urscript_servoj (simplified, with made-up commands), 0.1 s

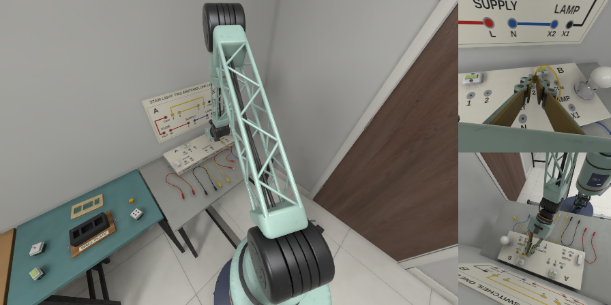R joints 25 53 119 -9 -42 2, 872 -353 902, 73 -22 -64, -29 -96 0, 11. Torso joints 197. Base. Camera 43 157 1631, 55 -47 -69, -65 -76 0
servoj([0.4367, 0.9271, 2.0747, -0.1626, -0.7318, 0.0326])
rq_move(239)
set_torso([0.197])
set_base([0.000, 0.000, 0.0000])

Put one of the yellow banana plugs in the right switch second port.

servoj([0.4384, 0.9354, 2.0798, -0.1660, -0.7565, 0.0360])
rq_move(255)
set_base([0.000, 0.000, -0.0001])
